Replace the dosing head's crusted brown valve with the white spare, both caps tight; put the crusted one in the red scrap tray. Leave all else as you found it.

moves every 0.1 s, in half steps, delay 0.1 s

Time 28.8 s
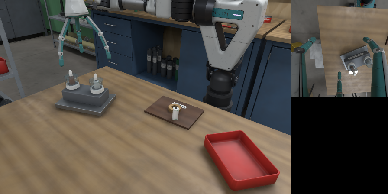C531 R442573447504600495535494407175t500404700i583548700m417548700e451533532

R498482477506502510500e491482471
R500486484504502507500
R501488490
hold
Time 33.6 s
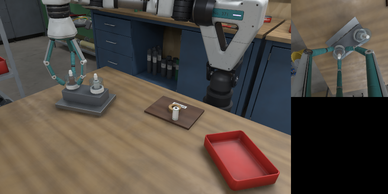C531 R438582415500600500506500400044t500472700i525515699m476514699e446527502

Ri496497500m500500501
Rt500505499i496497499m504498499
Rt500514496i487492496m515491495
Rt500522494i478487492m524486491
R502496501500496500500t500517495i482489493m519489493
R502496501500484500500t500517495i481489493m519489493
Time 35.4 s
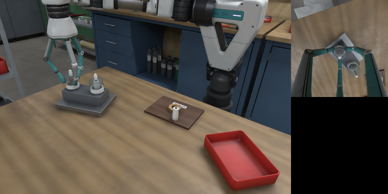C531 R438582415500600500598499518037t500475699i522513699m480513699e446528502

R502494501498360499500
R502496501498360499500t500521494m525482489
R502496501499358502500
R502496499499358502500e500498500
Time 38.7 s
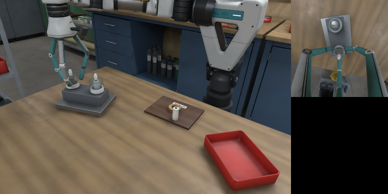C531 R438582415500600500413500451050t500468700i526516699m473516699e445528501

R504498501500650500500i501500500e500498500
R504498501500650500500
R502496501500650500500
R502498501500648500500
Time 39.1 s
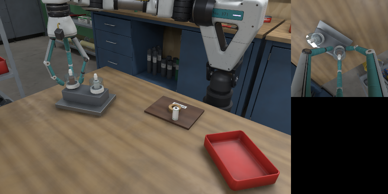C531 R438582415500600500407500537052t500468700i528516699m472517699e446528502

R502498501502650501500e500500500
R504498501502650501500
R504496501501650502500
R504496501499648502500
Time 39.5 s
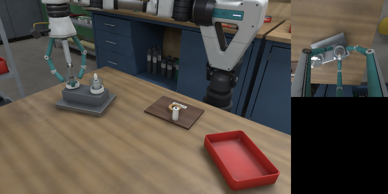C531 R438582415501600500471500596052t500468700i528516699m472517699e446528501

R504496501499648502500e500498506
R502498501500650500500
R502496501500650500500
R502496499500650500500
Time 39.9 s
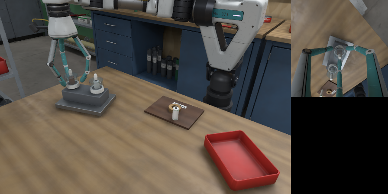C531 R438582415500600500557500582052t500468700i528516699m472517699e446527502

R504498501500650500500e500498500
R504498501500650500500
R504496501500650500500
R504496501500648500500
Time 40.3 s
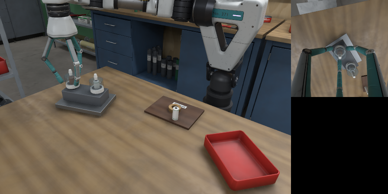C531 R438582415500600500600500507052t500468700i528516699m472517699e446527502

R504498499500648500500e501494498
R502498499500648500500
R502498499500650500500
R502496501500642500500
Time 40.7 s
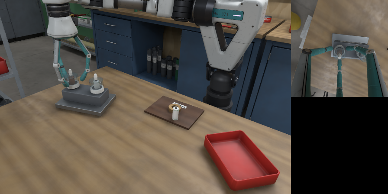C531 R438582415500600500568500427052t500468700i528516699m472517699e446526502

R504498501500600500500
R504496501500552500500
hold
hold
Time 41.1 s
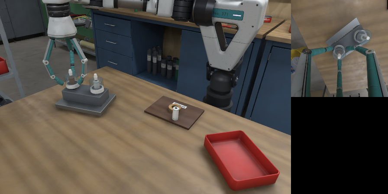C531 R438582415500600500509500400052t500468700i528516699m472517699e446526502

hold
R502498501500496500500t500503500i498499500m502499500
R502498501500492500500t500505500i496498500m504497500
R502498501500484500500t500505500
R504496501500472500500t500504500i496498500m504497500
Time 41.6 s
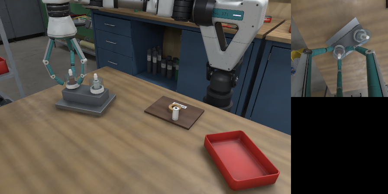C531 R438582415500600500510500400048t500471700i526515699m473516699e446526502

R504496501500448500500t500503499m503499499
R504496499500424500500t500510497i489493497m511494497
R502498499500394500500t500517495i481488493m520489493
R502496499500370500500t500519494i479486492m522487492e500500500
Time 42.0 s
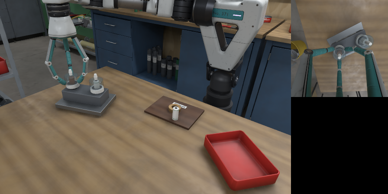C531 R438582415500600500536500407040t500473699i522514699m477513699e446527502

R502496499500356500500t500517495i480487493m520488493
R502496499500352500500i480488493m519489493
R502496499500350500500t500516496m518489494
R502496499498350499500
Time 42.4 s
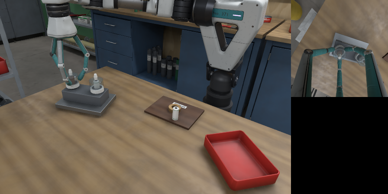C531 R438582415501600500592500461038t500475698i522513699m479513698e446527502

R502496499498350499500e500500506
R502496499498350501500t500515496i481488493
R502496499499350502500t500514496i482488494m517488494
R504496499499350502500
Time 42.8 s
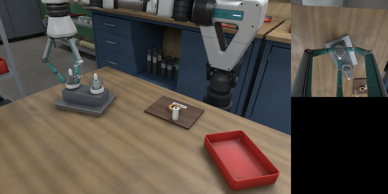C531 R438582415501600500588499548038t500475698i522514699m478513699e446527502

R502496499500350500500
R502496499500350500500
R502496499500350500500e500500500
R502496499498350499500
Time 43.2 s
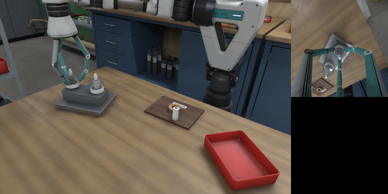C531 R438582415500600501517499599038t500475698i521514699m478513699e446528501

R502496499498350499500
R502496499498350499500t500513497i483486494m519489494
R502496499500350500500
R502496499500350500500e500498500
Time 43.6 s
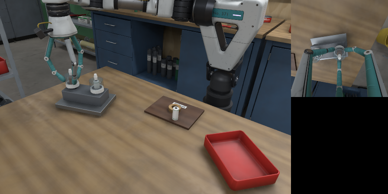C531 R438581415500600500434500575038t500475698i520514699m477512699e446528501

R502496499500352500500i485487494m519490494
R502496499498352499500
R502496499498350499500t500513496i486488494m518491494
R502496499498350499500i486488495
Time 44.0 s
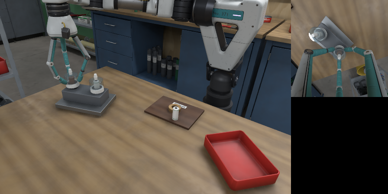C531 R438581415500600501400500495038t500474699i521513699m477512699e446528501

R504496499500350500500i487489495m518492495
R504496499500358500500t500516496i484488494m520491494
R504496499500400500500t500517495i482487493m521490493e500498500
R504496499500448500500
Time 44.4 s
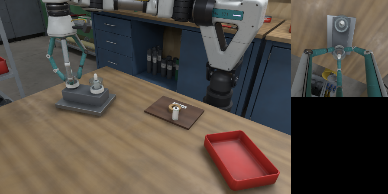C531 R438581415500600500441500420038t500474699i521513698m478512698e445529501

hold
hold
hold
R502496501500504500500t500513497i486490495m516492495
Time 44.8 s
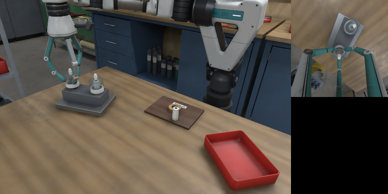C531 R438581415500600500460500408038t500474698i521512698m478512698e445528501

R502496501500508500500t500504499i495497499m505497499
R502496499500516500500t500499500i501500500m499500500
R504496499500526500500t500499500i501501500m499500500
R504498499500550500500t500499500i501501500m498501500
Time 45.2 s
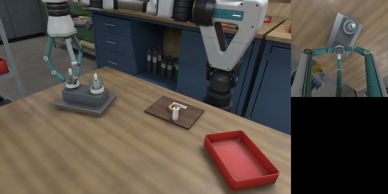C531 R438581415500600500457500410040t500472699i523512699m478513699e445528501

R504498501500576500500t500498500i501502500m498501500
R502498501500606500500t500497500i502502500m497501500
R502498501500630500500t500498500m498501500
R502498501502642501500i503501500m498501500e501496504
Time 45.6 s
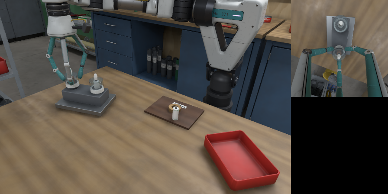C531 R438581415501600500425500434045t500470699i524514699m475514699e445528501

R504496501502648501500t500499500i503501500m499501500
R504496501501650502500i503501501m499501501
R504496501499650502500t500499501
R502498501499650502500
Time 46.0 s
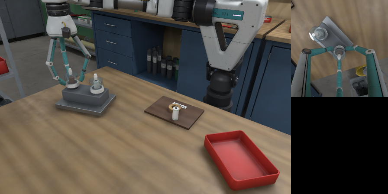C531 R438581415500600501401500515050t500468699i527516699m473515699e446527501

R502496501500650500500m500501500
R504498501500650500500e500496500
R504498499500648500500
R504498501499648502500
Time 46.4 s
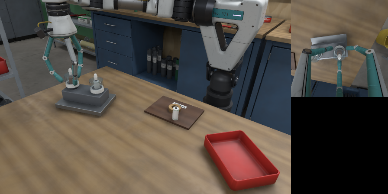C531 R438581415501600500450500587052t500468700i528516700m472516700e446528501

R504496501499648502500
R504496501500650500500
R502496501500650500500
R502496501500650500500e500498500
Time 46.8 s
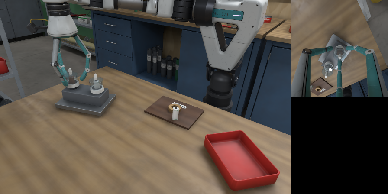C531 R438581415500600500536500593052t500468700i528516700m472516700e446527502

R502498501500650500500
R504498501500650500500
R504498501500650500500
R504498501502650501500e501496498
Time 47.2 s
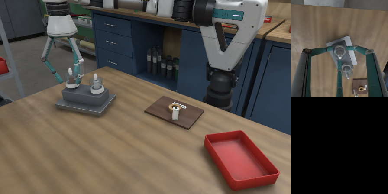C531 R438581415500600500596500529052t500468700i528516700m472516700e446527502

R504496501502648501500
R504496499500648500500
R502496499500650500500
R502498501500650500500
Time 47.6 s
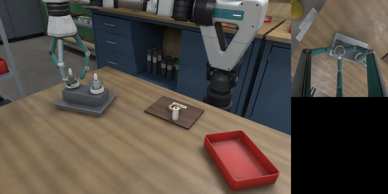C531 R438581415500600500583500444052t500468700i528516700m472516700e446526502

R502498501500642500500e500498500
R504498501500600500500
hold
hold
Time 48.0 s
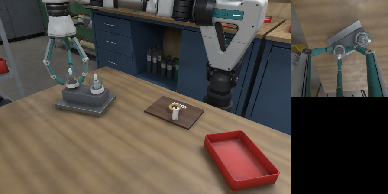C531 R438581415500600500515500401052t500468700i528516700m472516700e446526502

hold
hold
R502496501500496500500t500503500i497498500m503498500
R502496501500492500500t500506500i495497500m504497500
